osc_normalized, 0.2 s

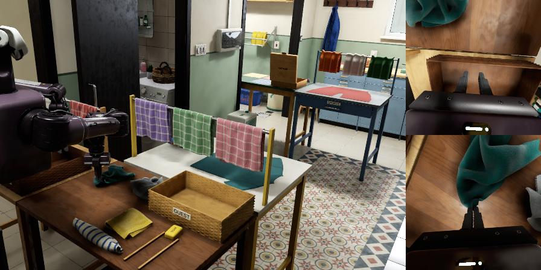R 458 98 54, 0 0 -100, 69 -73 0, 2. L 415 307 153, 0 0 -100, -100 -1 0, 24. Base. Camera -465 -1200 839, 75 57 -34, 61 -79 3

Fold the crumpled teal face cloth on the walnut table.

[-0.033, -0.054, 0.119, 0.007, 0.007, 0.174, 1.00, 0.000, 0.000, 0.000, 0.000, 0.000, 0.000, 0.57, 0.000, 0.000, 0.000]
